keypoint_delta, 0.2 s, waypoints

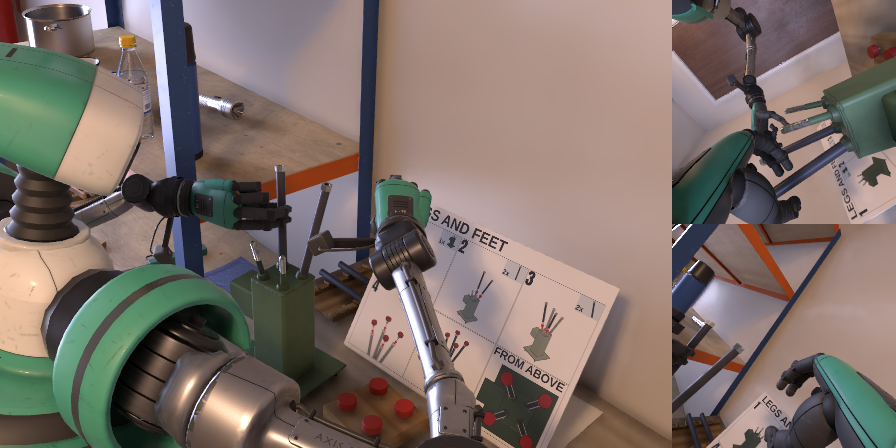R 79 552 1020, 0 70 71, 8 -71 70, 44, tips 15 17 124, 24 76 125, 6 76 125, -10 40 67, -21 39 60. L -86 596 1129, 91 13 39, -40 20 89, 30, tips 15 -24 124, 24 -69 125, 7 -70 125, -10 -40 66, -21 -39 60. Base. Camera 897, 1 48 88, 100 -1 0

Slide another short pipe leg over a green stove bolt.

R500500500500503497501496503t500500500i500500500m500500500r500501500l501500500 L492497497498501504501500496t500500500i500500500m500500499r500500500l500500500
